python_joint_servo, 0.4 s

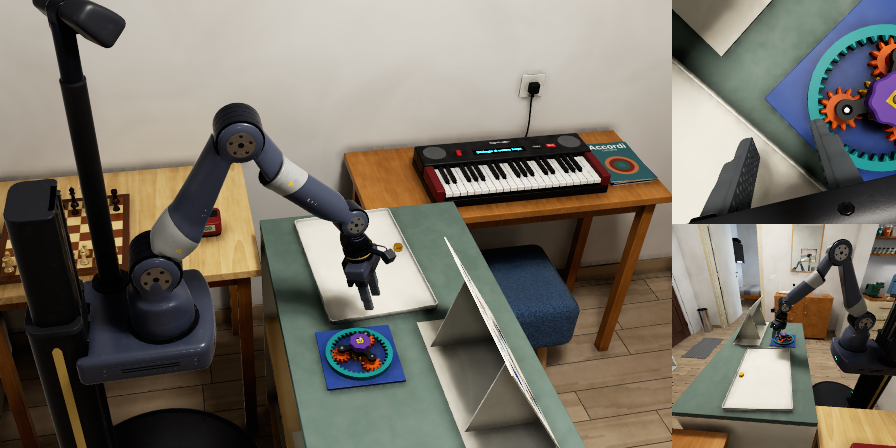R joints 1 37 94 -16 36 -138, 545 -41 98, 24 -17 -96, -51 -86 2, 44. Torso joints 509. Base. Camera 140 -1382 1378, 18 77 -61, 98 -21 3
arm.servo_j([0.011, 0.645, 1.634, -0.278, 0.634, -2.416])
arm.gripper.move(0.044)
torso.move(0.509)
base.move(0.000, 0.000, 0.000)

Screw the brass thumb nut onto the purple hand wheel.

arm.servo_j([-0.137, 0.776, 1.390, -0.170, 0.816, -2.505])
